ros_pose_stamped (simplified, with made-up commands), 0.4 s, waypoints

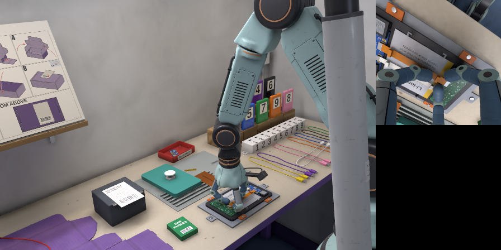R 313 30 817, 2 -13 -99, 2 99 -13, 21, tips 0 -19 133, 16 9 132, -15 9 132. Base. Camera -254 700 1426, 69 -62 -37, -68 -73 -5
pose: {position: {x: 0.3133, y: 0.0298, z: 0.8168}, orientation: {x: 0.011, y: 0.998, z: -0.063, w: 0.009}}
gripper: {position: 0.0208}
thumb: {thumb_x: 0.0000, thumb_y: -0.0188, thumb_z: 0.1326}
index: {index_x: 0.0161, index_y: 0.0093, index_z: 0.1324}
middle: {middle_x: -0.0154, middle_y: 0.0089, middle_z: 0.1318}
base: {forward: 0.0000, left: 0.0000, turn_left: 0.000}

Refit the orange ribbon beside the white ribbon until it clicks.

pose: {position: {x: 0.3127, y: 0.0230, z: 0.8247}, orientation: {x: 0.011, y: 1.000, z: -0.011, w: 0.005}}
gripper: {position: 0.0216}
thumb: {thumb_x: 0.0000, thumb_y: -0.0187, thumb_z: 0.1324}
index: {index_x: 0.0163, index_y: 0.0091, index_z: 0.1331}
middle: {middle_x: -0.0165, middle_y: 0.0097, middle_z: 0.1332}
